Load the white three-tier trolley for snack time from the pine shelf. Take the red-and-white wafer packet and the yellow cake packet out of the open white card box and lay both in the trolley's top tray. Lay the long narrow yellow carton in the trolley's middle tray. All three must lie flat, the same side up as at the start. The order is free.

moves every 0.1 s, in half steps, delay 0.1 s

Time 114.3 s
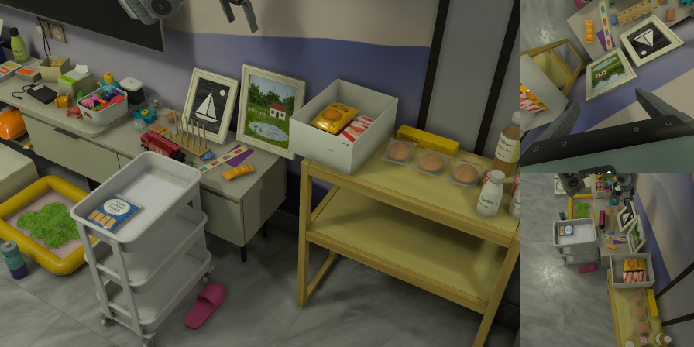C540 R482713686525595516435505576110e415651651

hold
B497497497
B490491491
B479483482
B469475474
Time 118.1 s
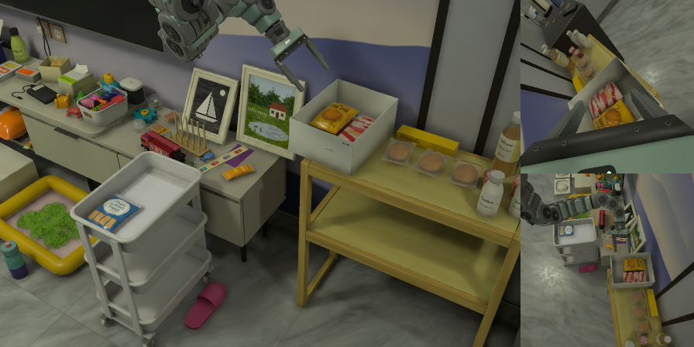C540 R537726617565567464427540444091e453673603

R508508504476436475500
R508508504478436471500e436566403
R505510503481436471500e445566392
R507508502484434472500
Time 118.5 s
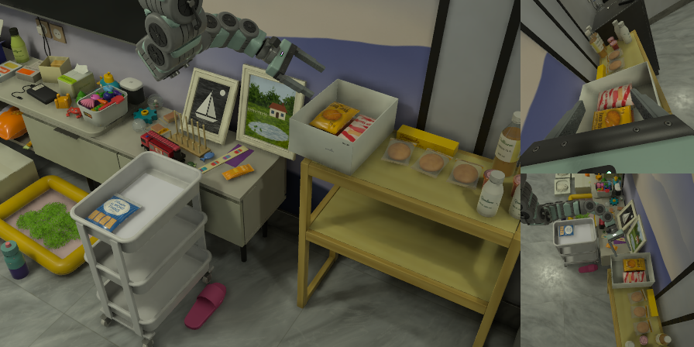C540 R539728618586550488467535412091e438685587

R507506505485432473500
R504506502486436475500
R500504500493454482500
R499500498498474491500
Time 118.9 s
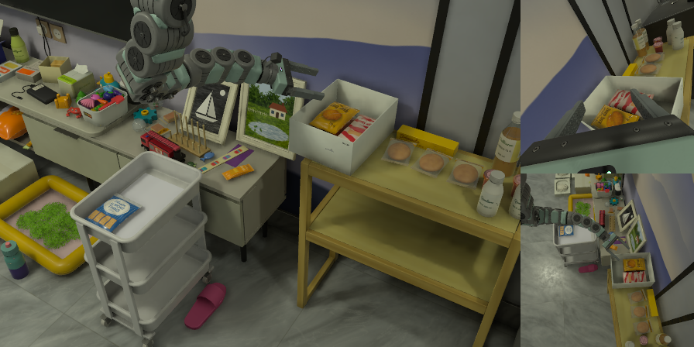C540 R541731619590535524516525404091e432694567

R501496502499484496500
R496508493496488498500
R494514490496488498500
R499502498499488498500e494440568
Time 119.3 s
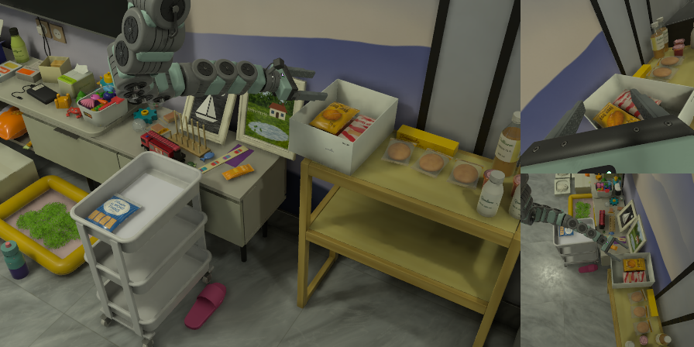C540 R540731618587533536530521407091e429693565

R510486505502490496500e508434574
R513484510505490496500
R507496499502488496500
R502502499499488498500e509506495
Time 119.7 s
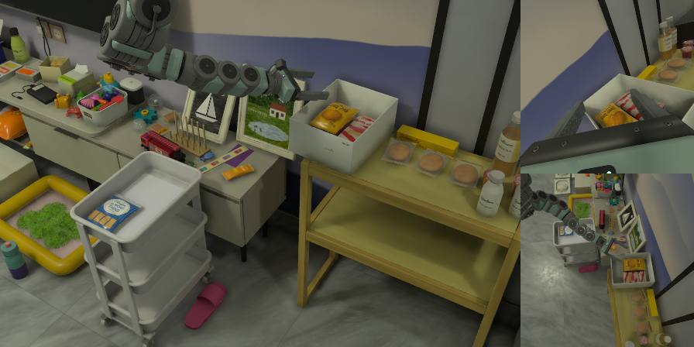C540 R541730619585531542537520409091e430683576

R500502500499488498500
R502502499499490498500
R503500497497488497500
R506496498491478502500
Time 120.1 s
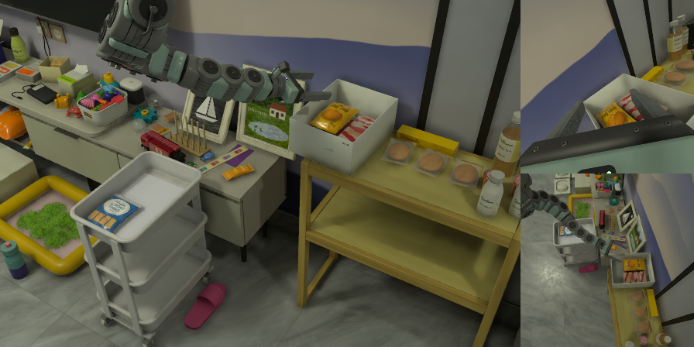C540 R541731618582530549545519413091e431684575

R509498489487468509500e550482500
R511502485482462513500e561498482
R513500484477462519500e574496482
R518492487470464526500e587482492
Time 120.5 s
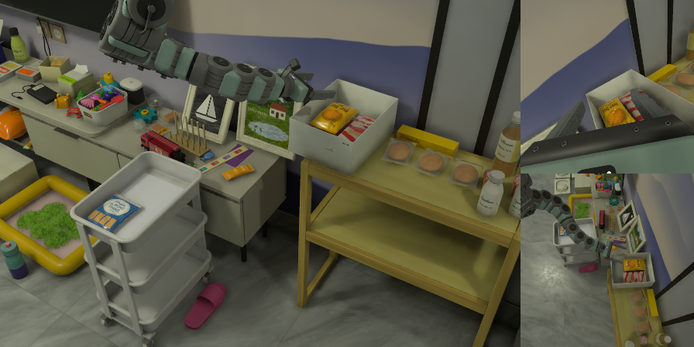C540 R543730617569539561561514422091e440682574

R523484491463470531500
R524478501462474532500
R525470511462478532500
R526466518461484531500e610450549
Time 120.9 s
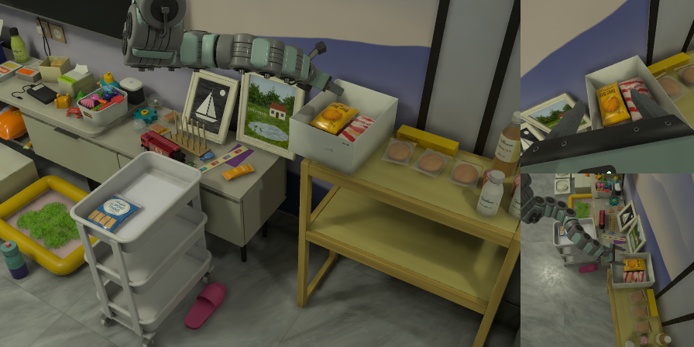C540 R546728615544566561575510435091e459675576

R525462523462488530500
R519464526468492524500
R516472518477494517500
R508484512487496509500
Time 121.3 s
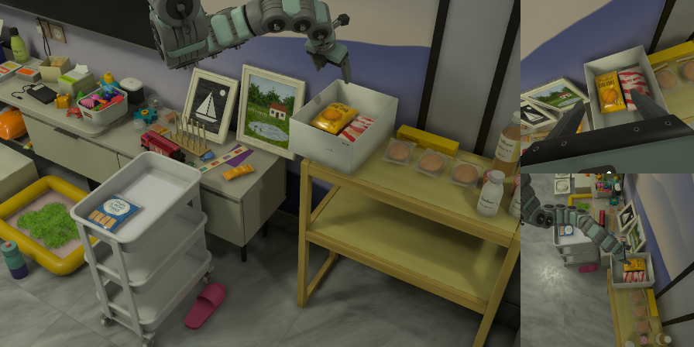C540 R551721619524587543578509439091e480666586

hold
R500498500
hold
hold
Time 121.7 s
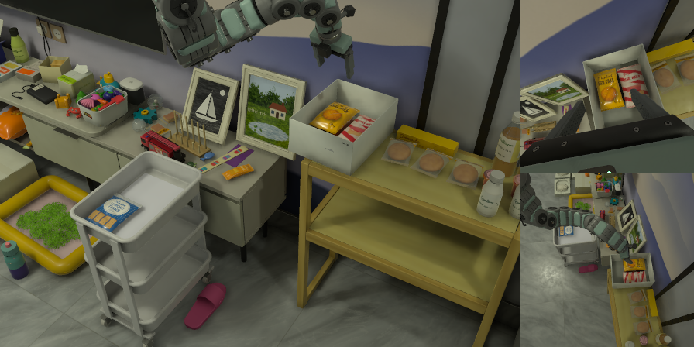C540 R552719621520590538579508439091e484663588

hold
hold
R500498503
hold
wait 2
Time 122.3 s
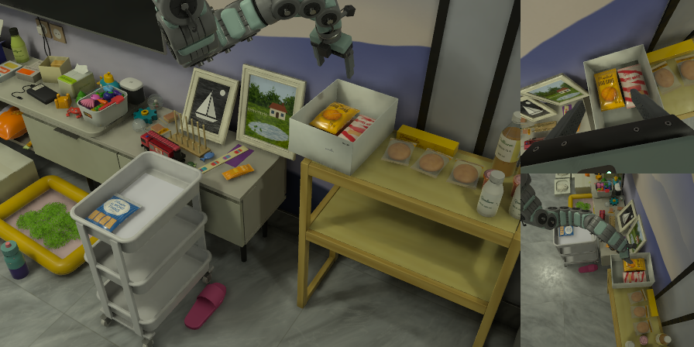C540 R552719621520590538579508439091e484663588

R500504500
R500512500e498510501
R500526500e498524501
R500540500e500538500
R502552499e500546497
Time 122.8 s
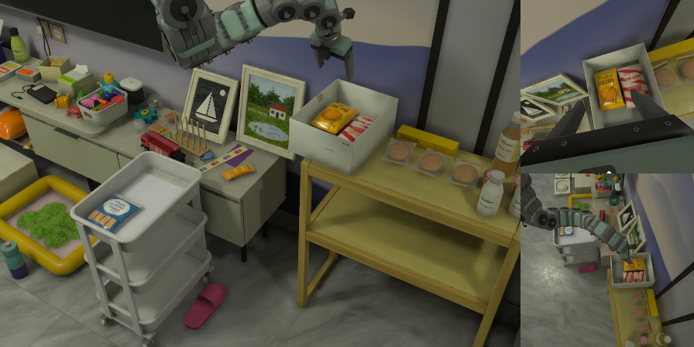C540 R552722621520590538579508440091e484666588

R500552500e499546498
R500544500e499544498
R500538500e500540500
R500536500e500540500
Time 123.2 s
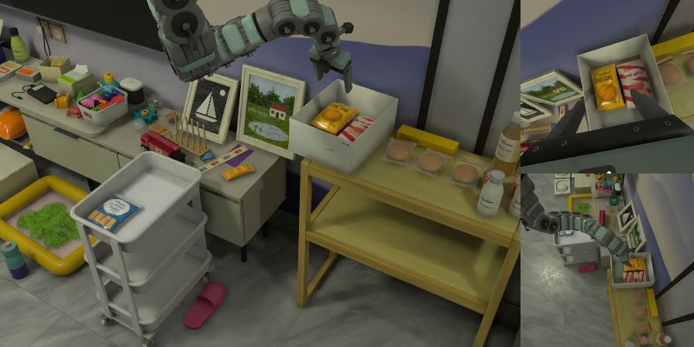C540 R552732621519590538579509439091e484675588

R501536502e500540500
R501538502e500540500
R500540500e500538500
R499538498e500536500
